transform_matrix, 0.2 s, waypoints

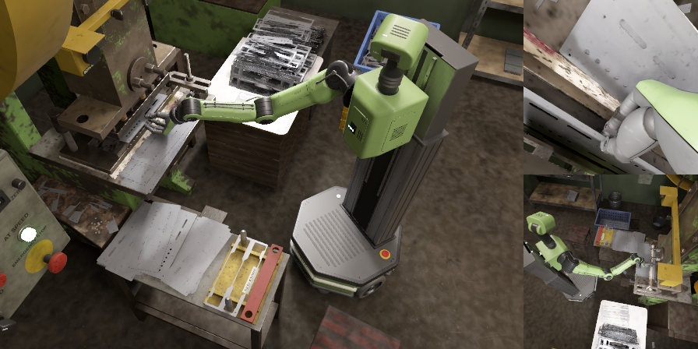R 674 -552 824, 71 -70 -1, 5 7 -100, 0, tips 15 39 124, 21 48 125, 5 50 124, -12 51 121. Base. Camera 853 659 1978, -30 -53 -79, -88 48 1
matrix: -0.699 0.052 0.713 0.674 -0.710 0.071 -0.701 -0.552 -0.087 -0.996 -0.013 0.824; gripper: 0.000; thumb: 0.015 0.039 0.124; index: 0.021 0.048 0.125; middle: 0.005 0.050 0.124; ring: -0.012 0.051 0.121
base: 0.000 0.000 0.000

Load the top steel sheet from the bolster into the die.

matrix: -0.701 0.055 0.711 0.673 -0.707 0.076 -0.703 -0.552 -0.093 -0.996 -0.015 0.815; thumb: 0.019 0.069 0.109; index: 0.019 0.031 0.116; middle: 0.005 0.045 0.121; ring: -0.012 0.047 0.120
base: 0.000 0.000 -0.001
